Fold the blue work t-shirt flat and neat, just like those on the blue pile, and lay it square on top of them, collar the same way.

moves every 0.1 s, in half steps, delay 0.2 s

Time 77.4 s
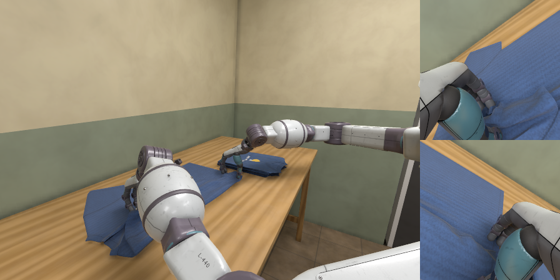C514 R532606503497600502426497567072t521512653i530604655m506605654e667554509 L441604414499600501583502444038t521472654i529416655m506410654e518577301

L502468500498498498500
L503474496t500502500i500493500m500499500
Rt501500500 L500486498500500500500t500506500i500489500m500495500
Lt500509500i500487500m500492500
Lt500511500i500488500m500490500
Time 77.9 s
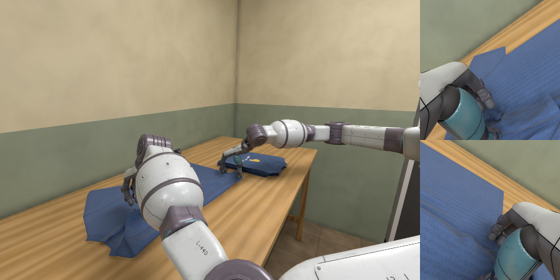C514 R532606503497600502426497567072t521512654i530604655m506605654e667554509 L441596413500600500584500445041t521473654i530413655m506410655e516573302

Lt500511500i500489500m500489500
Lt500511500i500490500m500489500
Lt500508500i500492500m500492500
Li500496500
hold
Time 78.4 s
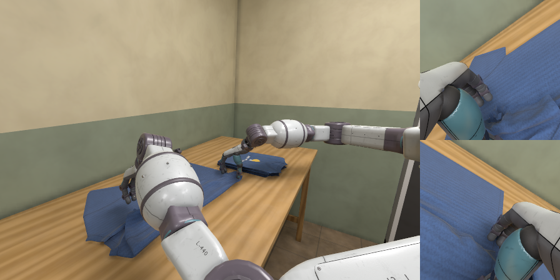C514 R532606503497600502426497567072t521512654i530604655m506605654e667554509 L441596413499600500583501445075t521489654i530394655m506394655e516573302

Rt500499499
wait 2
L500500502
hold
Rt501500501 L506494491t500497500i500503500m500504500
L517484472t500494500i500507500m500507500
L527480456500500498500t500491500i500509500m500510500
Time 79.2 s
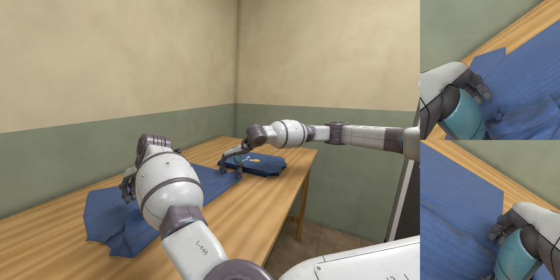C514 R532606503497600502426497567073t521511653i530604655m506605654e667554509 L441596413499600500583500445080t521492654i530392655m506392655e516573302

L534484449t500490500i500510500m500511500e503496442
L534490451t500490500i500511500m500511500e505496440
L531496456t500491500i500511500m500511500
L530506462t500491500i500511500m500511500
L528508466t500490500i500511500m500511500
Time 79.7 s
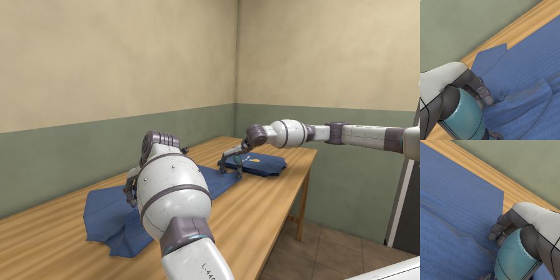C514 R532606503497600502425497567073t521511653i530604655m506605654e667553509 L450591402499600500583501445051t521479654i530407655m506408655e517573289

L525510470t500489500i500511500m500511500
L524512474t500489500i500506500m500506500
Rt500499500 L522512477t500495499i500505499m500504499
L517514482t500495500i500503500
L510508489t500497499i500503499m500502499
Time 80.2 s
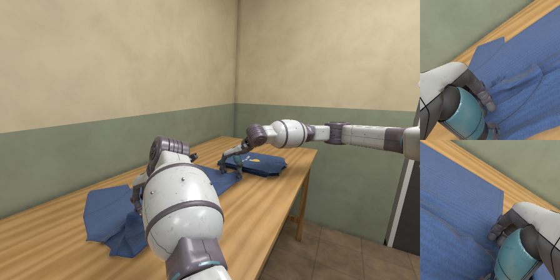C514 R532606503497600502425497567073t521511653i530604655m506605654e667553509 L457594393500600500583500445021t521463654i529422655m506423655e520575278

L505504497t501490497i500507498m500504499
Lt500499500i501500500m500499500
Li500498501m500499501
hold
L500506500
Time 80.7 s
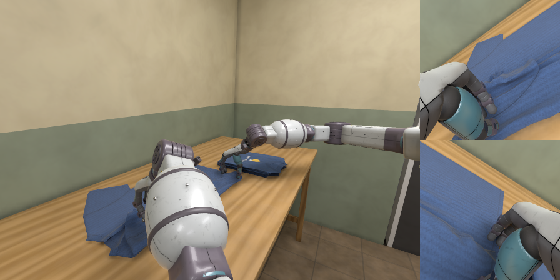C514 R532606503497600502426497567073t521511653i530604655m506605654e667553509 L459595391500600500583500445011t522458652i530427654m506425654e521576274

L502514502
L502522502
L504526503
L504526503e503504494
L502522502
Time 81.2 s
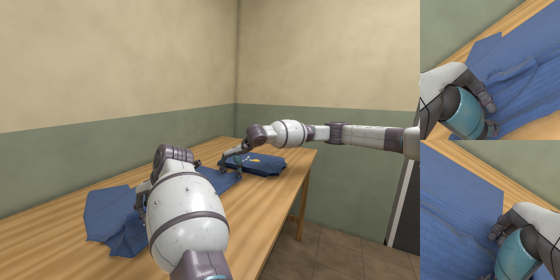C514 R532606503497600502426497567073t521511653i530604655m506605654e667553509 L460599391500600500583500445015t521460653i530425655m506424655e522577274

L502516502
hold
L500502500
hold
hold
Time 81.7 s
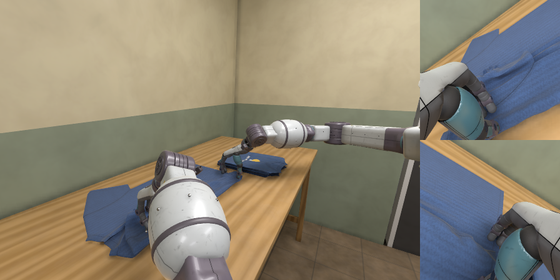C514 R532606503497600502426497567073t521511653i530604655m506605654e667553509 L460603392500600500583500445015t521460653i529425655m506424655e522578274

hold
L500504500
hold
Rt500499499 L500504502
L500504502
L500506500
hold
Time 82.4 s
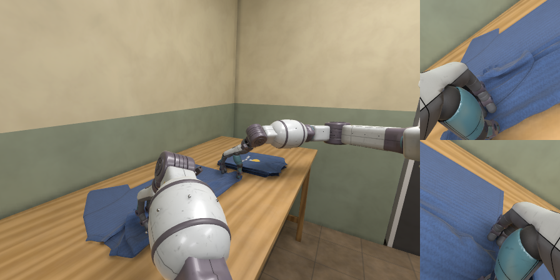C514 R532606503497600502426497567073t521511653i530604655m506605654e667553509 L460603392500600500583500445015t521460653i529425655m506424655e522578273

L498504500
Rt501500501
L500504502
hold
L500504500
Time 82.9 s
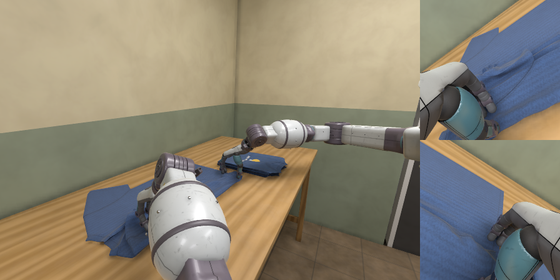C514 R532606503497600502426496567073t521511653i530604655m506605654e667554509 L460604391500600500583500445015t521460653i529425655m506424655e523579273

hold
hold
hold
L502502500
L502502498
L505504497
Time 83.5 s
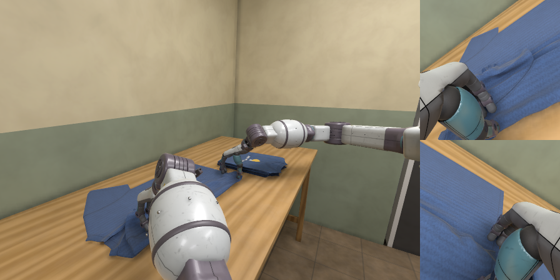C514 R532606503497600502426497567073t522511653i530604655m506605654e667553509 L460605392500600500583500445015t521460653i529425655m506424655e523579273

R502504498502500500500 L507504495
Rt500499500 L509502493
R502504498 L509502493
R504504499 L511504494
R504504499 L511504492
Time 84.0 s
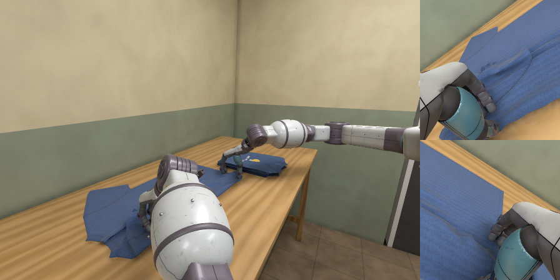C514 R533606503497600502425496567072t522512653i530604655m506605654e667553509 L462605390500600500583500445015t521460653i530425655m506424655e523579272

R502504498 L511502492i501499500
R503504496502498500500 L513504492m500500499
R505504497 L513504492
R505506497 L514504490
R504506499 L514504490i500501500m500501500
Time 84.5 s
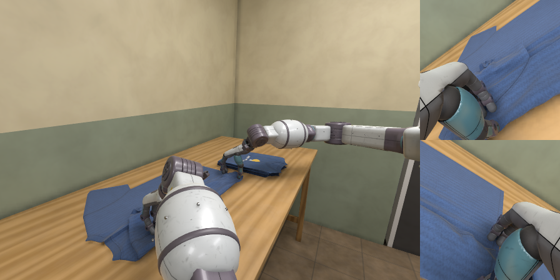C514 R533606502497600503425496566072t522512653i530604655m506605654e668553509 L466605388500600500583500445015t521460653i530424655m506424654e524579269

R504504499t499498501 L511502492
R502504498502500502500t499497501 L511504492i499501500
R502506498 L511504494
R504506499t500498500 L509504493
R502506498 L507504493m500500501
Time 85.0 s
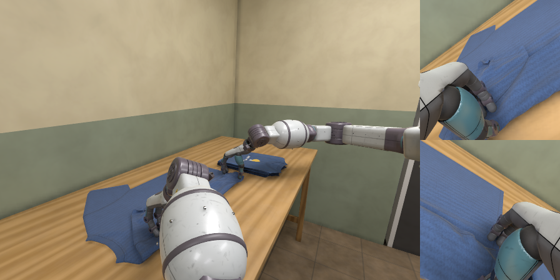C514 R534606501497600503425495566073t521511654i530604655m506605654e669554510 L469605386500600500583500445015t521460653i530424655m506424654e525579265

R502506498 L507504493
Rt500497499 L507504495i500502500
Li500502499
R500504500
Rt501498500
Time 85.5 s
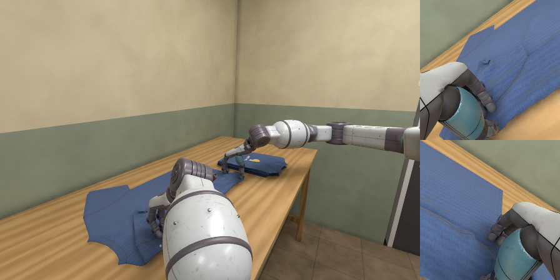C514 R535606501497600503425495566073t521511653i530604655m506605654e669554510 L471605384500600500583500445015t521460653i529424655m506424655e526579263

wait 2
R500502498 L500502500i501500500
R500492500t501499500 L500490500
R498482500 L498474500
R498472500t500501500 L496462501
R498466500 L495456503
R495464503 L491458509
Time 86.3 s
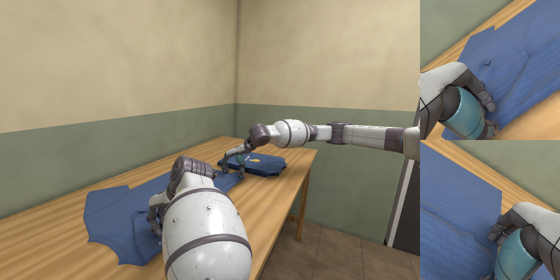C514 R535604501496600504425495566075t522509653i530604655m506605654e669553510 L471603384500600500583500445015t521460653i530425654m506424655e526578263

R491464507 L481462515i499499501
R484466512500496498500 L470470524498498500500
R477472515498494498500e482478499 L459472530
R471478518496494497500e476482496 L454478535500498500500e482486548
R469480519497492495500 L454484535500496500500
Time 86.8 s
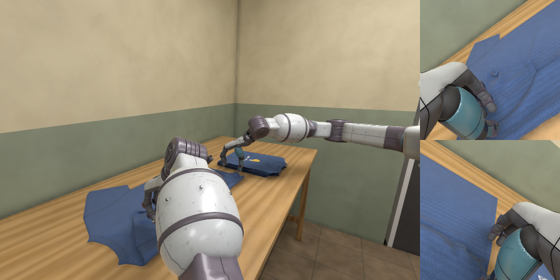C514 R533594502497600504424495565074t522510653i530604655m506605654e667550510 L467592387500600500584500445015t521460653i530424655m506424655e522575270

R473484518498492498500 L458490532
R479490515498494498500 L468498525
R489494508 L481498515
R496496501
hold
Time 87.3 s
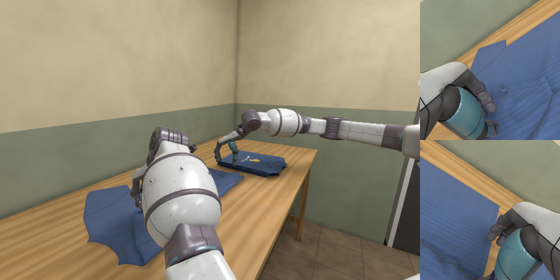C514 R526590507500600501420500560074t522510653i530604655m506605654e661547508 L456588396501600499585498447015t521460653i529424655m506424655e518573283

hold
L500500500500498500500 B501500500
B508500500
B521500500
B536500500
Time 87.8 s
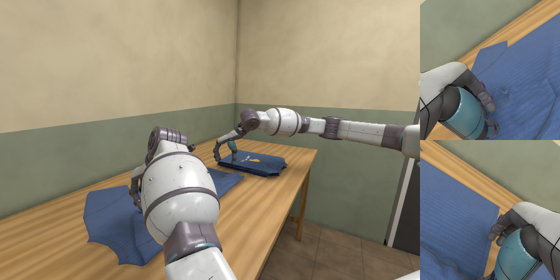C514 R525589507500600501420499560074t522510653i530604655m506605654e660547508 L455588396501600499585499447015t521460653i529424655m506424655e518573283

B548500500
B556500500
B559500500
B557500500
B551500500
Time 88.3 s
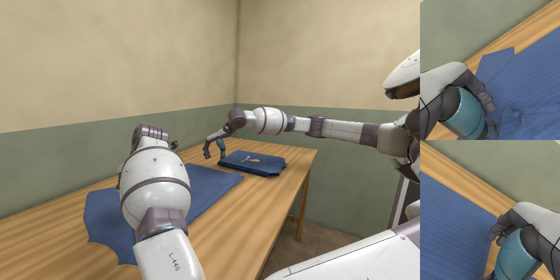C514 R508589518500600501420499560074t522510653i530604655m506605654e643547520 L438588408501600499585499448015t521460653i529424655m506424655e501573295

B541500499
B528500499
B514500500
hold
hold
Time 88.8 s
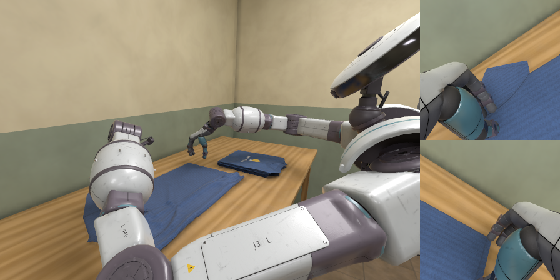C514 R487590533500600500420500560074t522510653i530604655m506605654e622547534 L416589423501600499585498447015t521460653i529424655m506424655e480573309

hold
hold
hold
hold
hold
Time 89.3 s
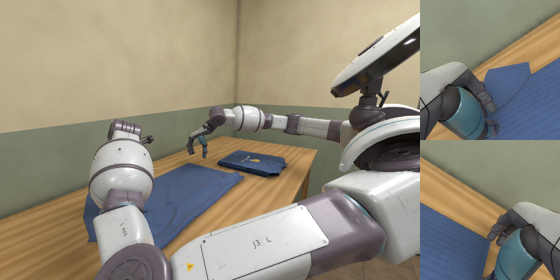C514 R487589533500600501420499560074t522510653i530604655m506605654e622547534 L416588422501600499585499448015t521460653i529424655m506424655e480573309

hold
hold
R495504503t500501500m500499500 L488500510
R493506505t500505500i500496500m500496500 L475500520t500503500i500497500m500496500
R489508506500498500500t500508500i500493500m500493500 L465500529500498500500t500507500i500494500m500493500
